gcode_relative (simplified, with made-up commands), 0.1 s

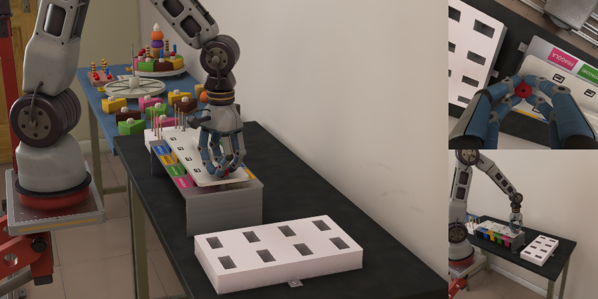R 634 -190 143, 0 -1 -100, -45 89 0, 5, tips 18 -10 146, 18 10 146, -18 11 146, -18 -10 146. Camera 222 -1509 698, 28 89 -35, 95 -31 -1

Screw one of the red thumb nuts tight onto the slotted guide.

G91 G1 X0.0 Y0.0 Z0.0 A0.0 B0.0 C-11.0 S0.0
M100 (middle) 0.0 1.0 0.0
M100 (ring) 0.0 -1.0 0.0
